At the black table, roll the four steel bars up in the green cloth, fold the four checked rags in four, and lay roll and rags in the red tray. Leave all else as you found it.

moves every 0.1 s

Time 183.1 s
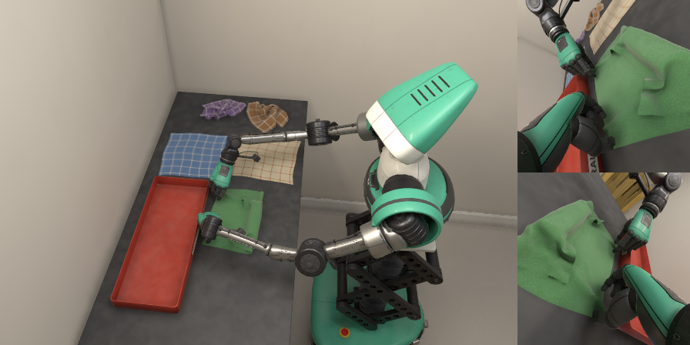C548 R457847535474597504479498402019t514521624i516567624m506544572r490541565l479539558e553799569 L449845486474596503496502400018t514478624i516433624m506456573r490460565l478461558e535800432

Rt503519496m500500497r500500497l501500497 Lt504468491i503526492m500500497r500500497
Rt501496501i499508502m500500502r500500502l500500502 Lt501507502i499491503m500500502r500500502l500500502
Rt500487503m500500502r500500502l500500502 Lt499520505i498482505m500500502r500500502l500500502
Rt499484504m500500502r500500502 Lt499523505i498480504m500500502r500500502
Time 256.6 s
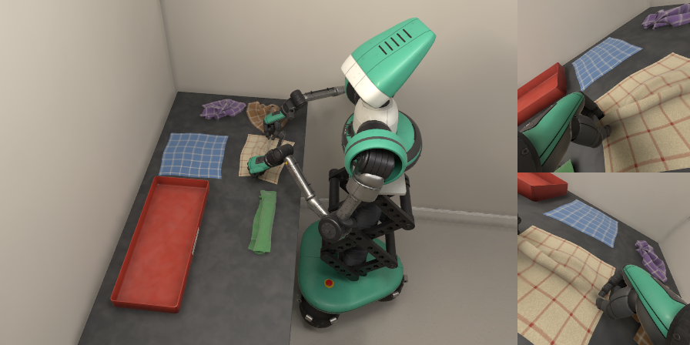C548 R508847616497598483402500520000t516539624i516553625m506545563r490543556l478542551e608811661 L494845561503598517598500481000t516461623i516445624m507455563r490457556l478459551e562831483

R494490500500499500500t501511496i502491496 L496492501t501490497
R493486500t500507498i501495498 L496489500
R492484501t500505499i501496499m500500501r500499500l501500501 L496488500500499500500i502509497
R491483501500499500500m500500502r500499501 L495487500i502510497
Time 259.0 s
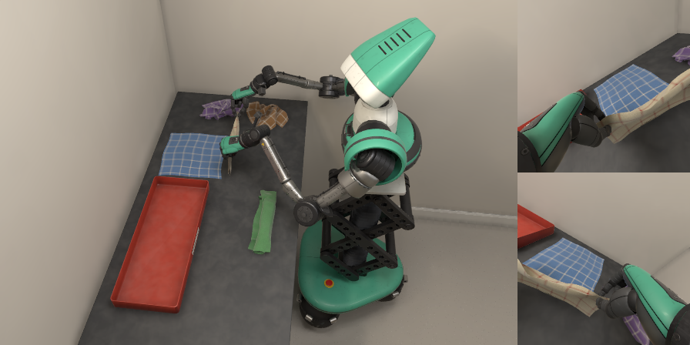C548 R472816620484598484402486513000t516539624i517555625m507544565r490543558l478541553e574809656 L465821564489598519598513487000t516461623i516445624m507455563r490457556l478459551e540819492

L499499500
hold
hold
hold
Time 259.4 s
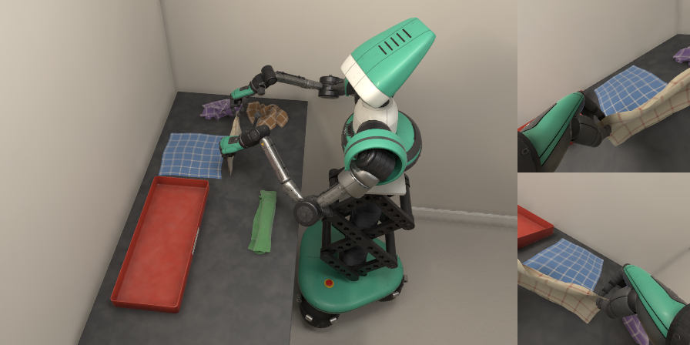C548 R472815620484597484402486513000t515539624i516554625m507544565r490543558l478541553e573809656 L465820564488598519598514487000t516461623i516445624m507455563r490457556l478459551e540819492

hold
hold
hold
hold
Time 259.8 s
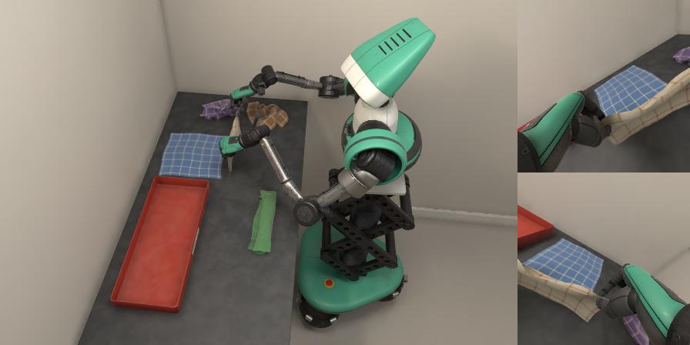C548 R472815620484597484402486513000t515539624i516554625m507544565r490543558l478541553e573809656 L465820564488598519598514487000t516461623i516445624m507455563r490457556l478459551e540819492

hold
hold
R501502500 L501502500
R501505500 L501505500
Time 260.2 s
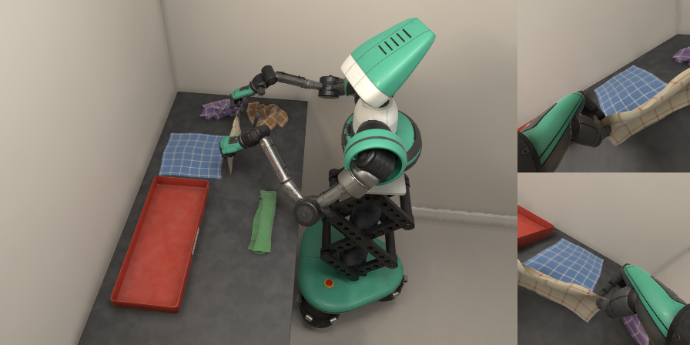C548 R472816620484597484402486513000t515539624i516554625m507544565r490543558l478541553e574809656 L465821564488598519598514487000t516461623i516445624m507455563r490457556l478459551e540819491

R503509499 L503509499
R504512499 L504512499
R507515499 L506513499
R510515499 L507513499
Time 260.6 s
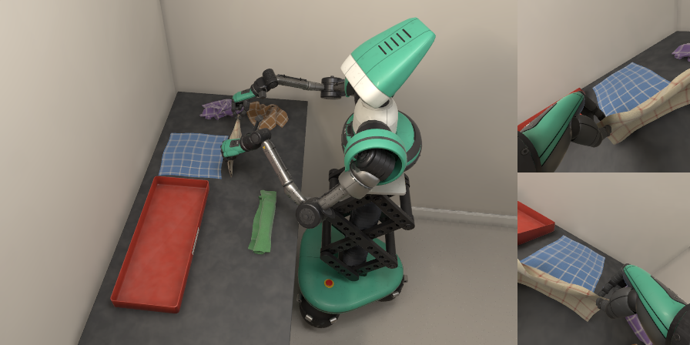C548 R473820619484598485402486513000t515539624i516554625m507544565r490543558l478541553e576811656 L466825563488598519598514487000t516461623i516445624m507455563r490457556l478459551e542821490

R513515498 L510513499
R515515498 L511512499
R516515498 L512512499
R516515498 L511512498
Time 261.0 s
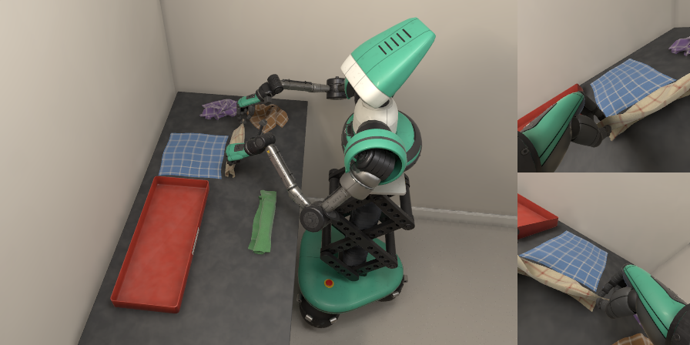C548 R478826619484597485402486513000t515539624i516554625m507544565r490543558l478541553e583812657 L470829563488598519598514487000t516461623i516445624m507455563r490457556l478459551e546824488

R515515498 L512512498
R515515498 L512512498
R516515498 L512512499
R516514498 L511511499
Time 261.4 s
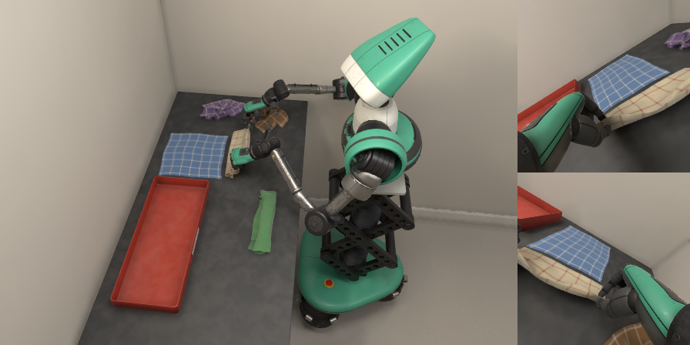C548 R485833618484597485402486513000t515539624i516554625m507544565r490543558l478541553e590813658 L475835562488598519598514487000t516461623i516445624m507455563r490457556l478459551e550826486

R515513498 L511509498
R514513498 L512508498
R514513498 L512508499
R515512498 L512509499
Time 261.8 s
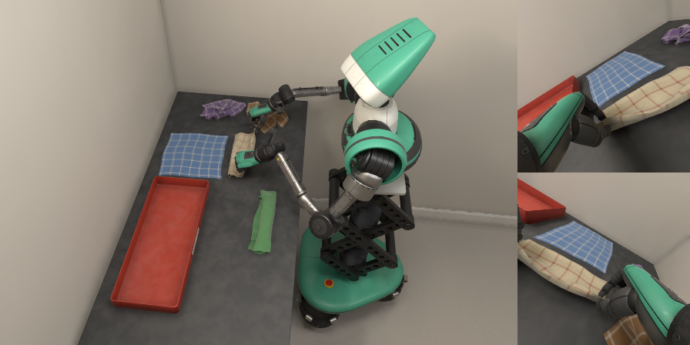C548 R491838617484597485402486513000t515539624i516554625m507544565r490543558l478541553e597813659 L480839562488598519598514487000t516461623i516445624m507455563r490457556l478459551e554828484

R515511498 L512508498
R515512498500500499500 L512507498500500499500
R514511498 L512506498
R513509499500500498500 L511506499500500499500
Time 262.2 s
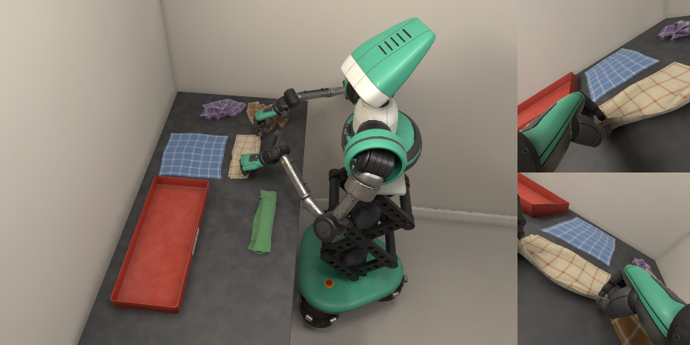C548 R497843616485598485402486513000t515539624i516554625m507544565r490543558l478541553e603813660 L484842561489598519598514487000t516461623i516445624m507455563r490457556l478459551e558829482

R513507499 L511506499500500498500
R512505498499500498500 L510504499500500497500
R509504498499500498500 L508503499
R505502499 L505501499
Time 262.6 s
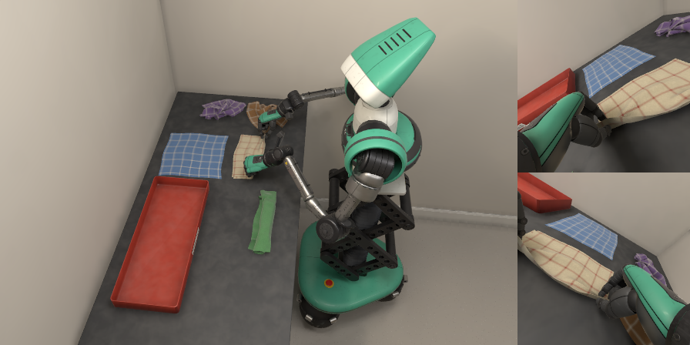C548 R501845616487598484401489513000t515539624i516554625m507544565r490543558l478541553e607812660 L488844561491598519599511487000t516461623i516445624m507455563r490457556l478459551e560830481

R503501500500500499500 L503501499
hold
L500500500
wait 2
L501500500
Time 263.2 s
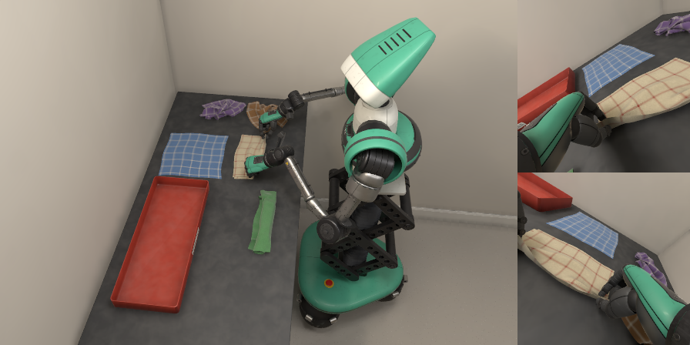C548 R502845616488598484401490513000t515539624i516554625m507544565r490543558l478541553e607812661 L489844561492598519599511487000t516461623i516445624m507455563r490457556l478459551e561830481

Rt500507498i501493497l501499500 Lt501485495i502513495
R502499500t501505498i501495498m500500502r500499502l501500501 L502500500500500499500t501490497i502510497m500500502r500501502l501500501e498499498
R503499499t500500499i500500499m500501504r500500503l500499502 L503499499t500499499i500501499m499501507r500503504l501502505
R503500499500500499500t500494500i499506500m500500504r500499504l500498506 L504499499t499506501i499495501m499500507r500502507l501502507
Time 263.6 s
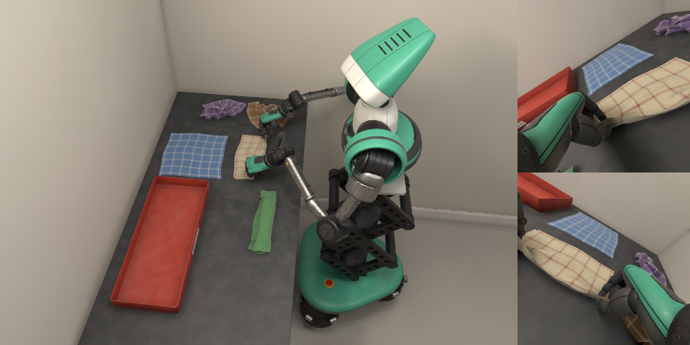C548 R503845616488598484401490513000t515538623i516555625m507544568r490542560l478540554e607812661 L490844560493598519599510487000t516461623i516445624m506456567r490459559l479460554e560830480

R503500499t500495501i499505501r500500504 L504499500500500499500m500500504r500501504
R503500500500500499500t500492501i499508501m500500502r500500502l501499504 L504499500t500509501i499491501m500500502r500500502l500500504
R504500500500500499500t500496500i500504500m500500502r500500502 L504499500t500504500i500496500m500500502r500500502l500500502
R504500500t500494500i500506500m500500502 L504500499499500499500t500506500i499494500m500500502
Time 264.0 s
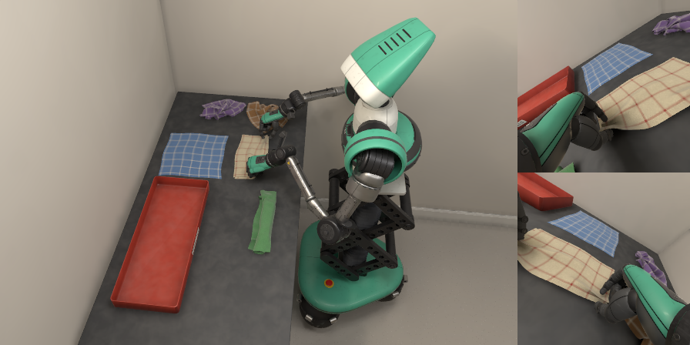C548 R504845616489598484401491513008t515531624i516563625m507544571r490542564l479539559e608811661 L492844560493598519599509487007t515469624i516437625m506456571r490460564l479461559e561830480

R504499500500500499500t500498500i500502500m500500502 L504500499t500502500i500498500m500500502r500500502
R503499500500500499500t500494500i499506500r500499501 L503499499500500499500t500506500i500494500m500500502r500500502
R503499499500500499500t500498500i499502500m500500502e499496503 L504500499t500502500i500498500
R503499499500500499500t500494500i500506500r500499501 L505499499500500499500t500506500i499494500m500501501
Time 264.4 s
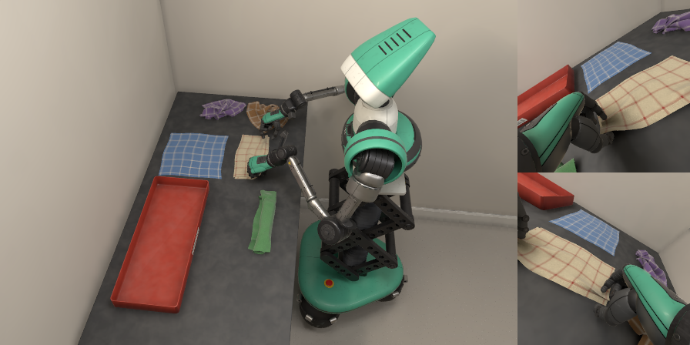C548 R505845615490598484401492513015t515526624i515567626m507544574r490541565l479539559e608810662 L493844560495598518599508487015t515474624i515433625m506456573r490460566l479461560e561830480

R503498499500500498500t500498500i500502500m500499501 L506498500500500498500t500502500i499498500m500501501
R504497500500500497500t500495500i500505500 L508496500499500497500t500505500i500495500
R505496500499500496500t500498500i500502500 L509495499499500496500t500502500i500498500
R504494499499500496500t500496500i500504500 L510492499499500496500t500504500i500496500
